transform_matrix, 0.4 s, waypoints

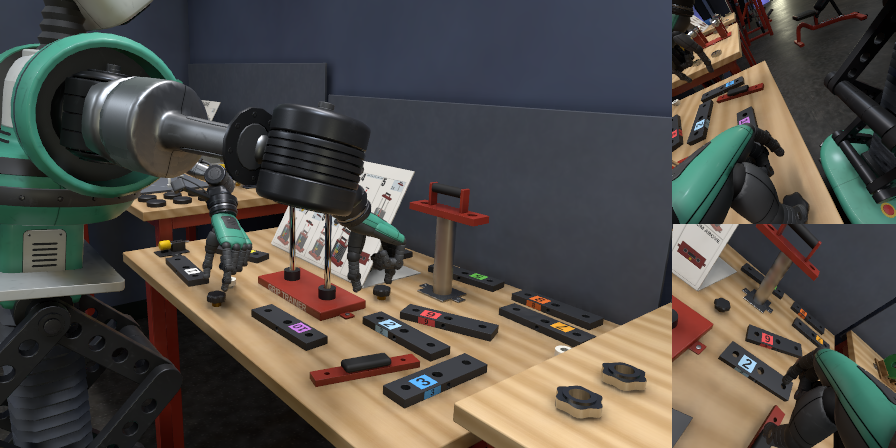R 462 -224 140, 0 -1 -100, 100 -1 0, 34, tips 15 13 124, 15 81 126, 6 43 74, -10 40 66, -21 39 60. L 313 104 70, -28 -1 -96, -5 100 0, 45, tips 15 -6 124, 15 -87 125, 6 -44 74, -10 -41 65, -21 -39 60. Base. Camera -137 -938 483, 57 78 -25, 81 -58 2
right matrix: 0.005 1.000 -0.004 0.462 1.000 -0.005 -0.014 -0.224 -0.014 -0.003 -1.000 0.140; gripper: 0.034; thumb: 0.015 0.013 0.124; index: 0.015 0.081 0.126; middle: 0.006 0.043 0.074; ring: -0.010 0.040 0.066; little: -0.021 0.039 0.060
left matrix: -0.959 -0.046 -0.278 0.313 -0.045 0.999 -0.010 0.104 0.278 0.003 -0.960 0.070; gripper: 0.045; thumb: 0.015 -0.006 0.124; index: 0.015 -0.087 0.125; middle: 0.006 -0.044 0.074; ring: -0.010 -0.041 0.065; little: -0.021 -0.039 0.060
base: 0.000 0.000 0.000

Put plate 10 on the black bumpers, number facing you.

right matrix: 0.005 1.000 -0.002 0.462 1.000 -0.005 -0.014 -0.224 -0.014 -0.002 -1.000 0.140; gripper: 0.035; index: 0.015 0.081 0.125
left matrix: -0.843 0.517 -0.151 0.288 0.508 0.856 0.094 0.055 0.178 0.003 -0.984 0.085; gripper: 0.044; index: 0.015 -0.088 0.125; middle: 0.006 -0.043 0.073; ring: -0.010 -0.041 0.066
